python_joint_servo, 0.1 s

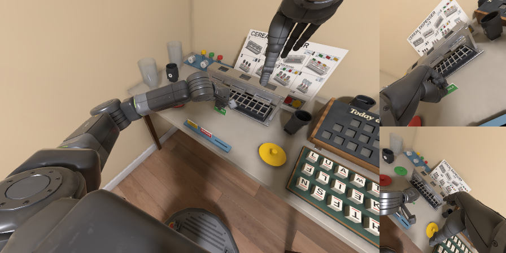R joints 124 16 -79 99 -96 100 -98, 437 13 383, 0 0 -100, 100 0 0, 96, tips 15 -12 123, 21 106 124, 4 106 125, -13 107 122, -28 104 102. L joints 63 38 -59 110 36 -74 46, 552 119 114, 17 -2 -99, -95 26 -17, 0, tips 15 -42 124, 24 -54 125, 6 -54 125, -10 -41 57, -21 -41 52. Torso joints 243. Base. Head 26 48. Camera 106 35 544, 54 29 -79, 43 -90 -4
right.servo_j([2.172, 0.281, -1.375, 1.732, -1.674, 1.747, -1.712])
right.gripper.move(0.096)
right.move_thumb(0.015, -0.012, 0.123)
right.move_index(0.021, 0.106, 0.124)
right.move_middle(0.004, 0.106, 0.125)
right.move_ring(-0.013, 0.107, 0.122)
right.move_little(-0.028, 0.104, 0.102)
left.servo_j([1.107, 0.670, -1.032, 1.919, 0.624, -1.299, 0.797])
left.gripper.move(0.000)
left.move_thumb(0.015, -0.042, 0.124)
left.move_index(0.024, -0.054, 0.125)
left.move_middle(0.006, -0.054, 0.125)
left.move_ring(-0.010, -0.041, 0.057)
left.move_little(-0.021, -0.041, 0.052)
torso.move(0.243)
base.move(0.000, 0.000, 0.000)
head.move(0.449, 0.832)

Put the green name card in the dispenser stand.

left.servo_j([1.177, 0.645, -1.005, 1.754, 0.705, -1.250, 0.669])
left.move_thumb(0.022, -0.086, 0.094)
left.move_index(0.018, -0.030, 0.112)
left.move_middle(0.004, -0.033, 0.111)
left.move_ring(-0.011, -0.042, 0.057)
